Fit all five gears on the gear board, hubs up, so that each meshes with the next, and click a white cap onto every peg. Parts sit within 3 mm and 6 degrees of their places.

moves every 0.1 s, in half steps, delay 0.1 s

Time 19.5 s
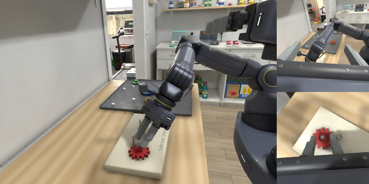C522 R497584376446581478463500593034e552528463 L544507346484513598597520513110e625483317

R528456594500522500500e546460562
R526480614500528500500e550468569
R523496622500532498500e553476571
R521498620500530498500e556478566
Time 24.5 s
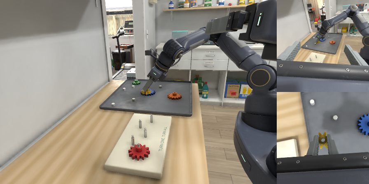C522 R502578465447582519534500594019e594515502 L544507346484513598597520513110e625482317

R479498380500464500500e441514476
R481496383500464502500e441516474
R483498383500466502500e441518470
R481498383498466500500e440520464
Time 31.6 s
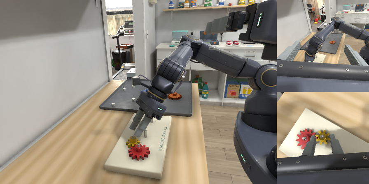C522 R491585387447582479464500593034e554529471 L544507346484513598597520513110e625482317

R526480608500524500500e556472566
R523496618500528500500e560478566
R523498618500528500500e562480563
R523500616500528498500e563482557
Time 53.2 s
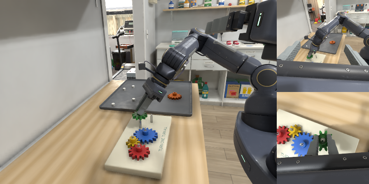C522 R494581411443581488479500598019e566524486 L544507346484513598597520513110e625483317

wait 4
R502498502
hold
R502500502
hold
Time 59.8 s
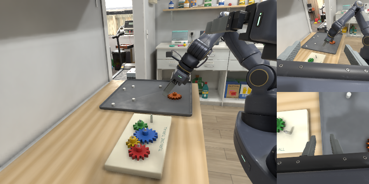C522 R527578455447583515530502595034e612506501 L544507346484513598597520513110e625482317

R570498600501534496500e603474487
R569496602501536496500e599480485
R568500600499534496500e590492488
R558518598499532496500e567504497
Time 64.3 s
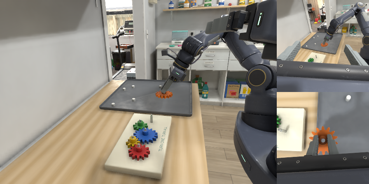C522 R521578453449586505510500600020e605512504 L544507346484513598597520513110e625482317

R459498412500464502500e425530486
R461502412500468502500e424528480
R461508412500470500500e421528474
R466512423500480500500e429524471
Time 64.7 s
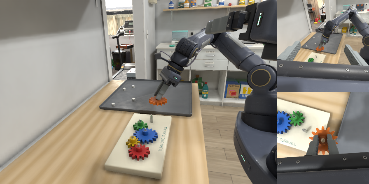C522 R513578435449585492484500599020e589518501 L544507346484513598597520513110e625483317

R472514438498488500500
R481512457
R489508474500498502500
R498504488
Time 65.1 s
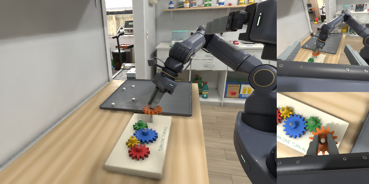C522 R506581422450586486474500597020e577522495 L544507346484513598597520513110e625483317

hold
hold
hold
R502502500500502500500
R502508500
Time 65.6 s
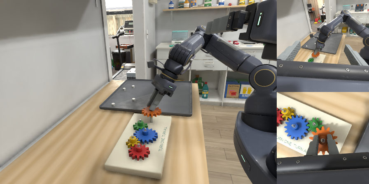C522 R506582420450585486474500597020e576523494 L544507346484513598597520513110e625483317

R502514500500502500500
R502518500
R502518500
R502514500
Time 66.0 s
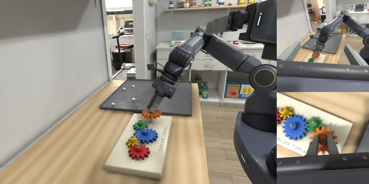C522 R505584420450585487475500597020e575523494 L544507346484513598597520513110e625483317

R502506500
hold
hold
R502508500
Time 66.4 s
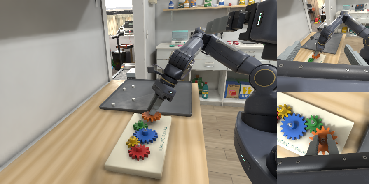C522 R506586420450585487475500597020e574524494 L544507346484513598597520513110e625483317

R502518500
R502522500
R502520500
R502518500
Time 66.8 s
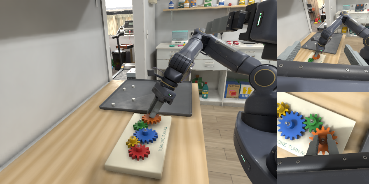C522 R505590420450585487475500597020e574525494 L544507346484513598597520513110e625483317

R502514500
R502508500
hold
hold
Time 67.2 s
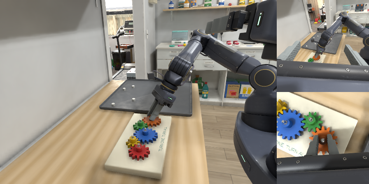C522 R505593420449585487475500597020e573527494 L544507346484513598597520513110e625483317

R502500500500500500514
hold
hold
hold
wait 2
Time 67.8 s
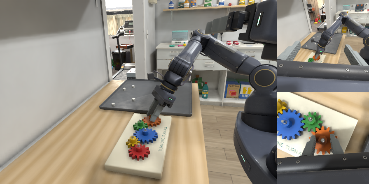C522 R505593420450585487475500597034e573527494 L544507346484513598597520513110e625483317

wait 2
R510472503500500500497e509492505
R515446510500502500500
R506430531500508502500
R485438555499514504500
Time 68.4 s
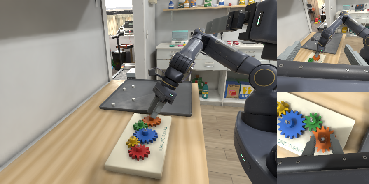C522 R507586421449585488476500597031e577523496 L544507346484513598597520513110e625482317

R458460577499518504500
R440488587499522504500e514512518
R432502592499524504500e502522514
R431504594501524506500e498522512
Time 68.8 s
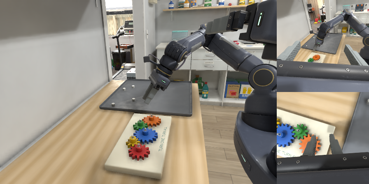C522 R499579435446584493487500599031e581522498 L544507346484513598597520513110e625482317

R431504594501524506500
R431504594501524506500
R431504594501524506500
R432508590501524506500
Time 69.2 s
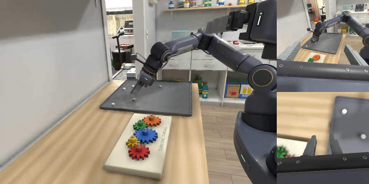C522 R485581454443582503504500600031e580526500 L544507346484513598597520513110e625482317

R431524580501522506500
R435540566499516506500
R450550542499510504500e468548496
R465546522
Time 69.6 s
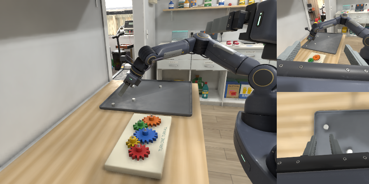C522 R469587472441580512520500598031e573535499 L544507346484513598597520513110e625482317

R483528504
R496508499
hold
hold
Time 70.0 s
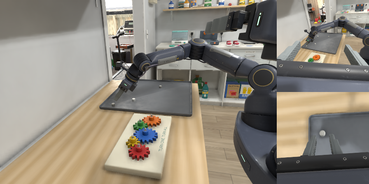C522 R465592473441580512521500598031e571538498 L544507346484513598597520513110e625482317

hold
hold
hold
R502498498
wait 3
R492510501
R484524502
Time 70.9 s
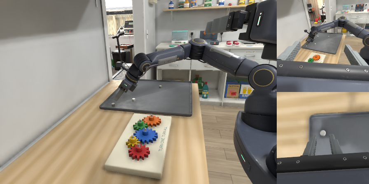C522 R465593473441580512521500598031e571538498 L544507346484513598597520513110e625482317

R479532503
R479530505
R481528506
R485522504
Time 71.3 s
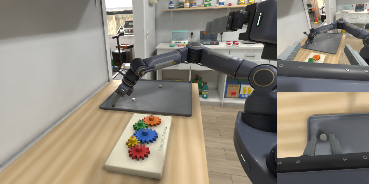C522 R461599474441580512521500598031e568542496 L544507346484513598597520513110e625482317

R492512503
hold
hold
R502498498
R502498498500500500468
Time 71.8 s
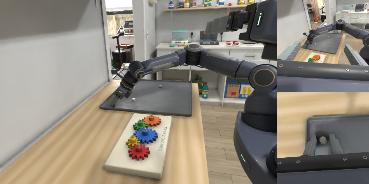C522 R459601474441580512521500598031e566544495 L544507346484513598597520513110e625482317

hold
hold
hold
hold
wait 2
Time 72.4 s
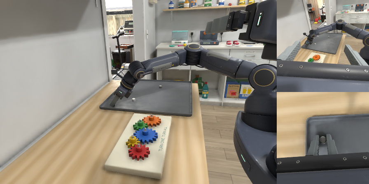C522 R459601474441580512521500598017e566544495 L544507346484513598597520513110e625482317

hold
R502472496
R505444491
R511416479502498500500
R517410464500494500500
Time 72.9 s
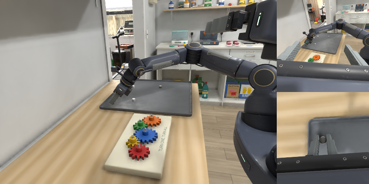C522 R459594473441580512521500598017e567539495 L544507346484513598597520513110e625482317

R524422439500488500500e509464493
R533446414500482500500
R537472398500480500500
R540488392500478500500
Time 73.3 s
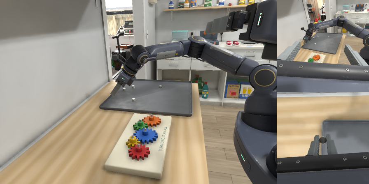C522 R465580459440580507511500599017e568532493 L544507346484513598597520513110e625482317

R542496393500476500500
R544498391500474500500
R542498393498476500500e488496484
R542498393498476500500e482500480
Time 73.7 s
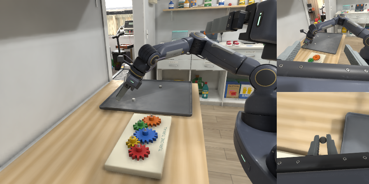C522 R473579437439579497495499600017e567529490 L544507346484513598597520513110e625482317

R542498391500476500500e479500475
R544498391500476500500
R544498391500476500500
R544498391500476500500
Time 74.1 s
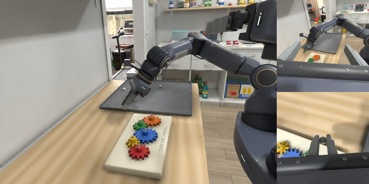C522 R481579418440579488480500598017e564529486 L544507346484513598597520513110e625482317

R542498393500476500500
R544498393498476500500e469506458
R542504396498478500500
R538510408500484500500
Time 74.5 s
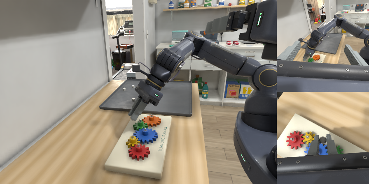C522 R489579395443580478464500593017e559528477 L544507346484513598597520513110e625482317

R535514420500488500500
R528514439
R520512458
R514508472
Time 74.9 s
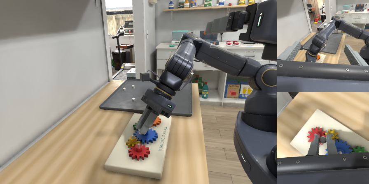C522 R496582379446580473456500590017e554528468 L544507346484513598597520513110e625482317

R506504489
hold
hold
hold
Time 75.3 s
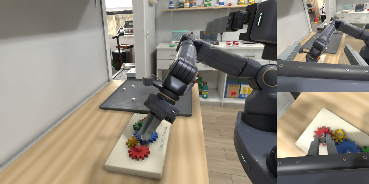C522 R497583375446580473456500590017e552529465 L544507346484513598597520513110e625482317

hold
hold
R504498502
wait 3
R487502494
R476506487
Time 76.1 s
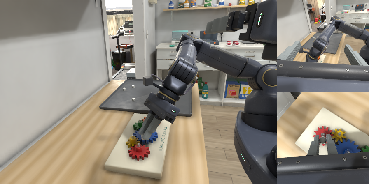C522 R498583375446580473456500590017e552529465 L544507346484513598597520513110e625482317

R476514487
R487518492
R496518498e492520497
R500518500
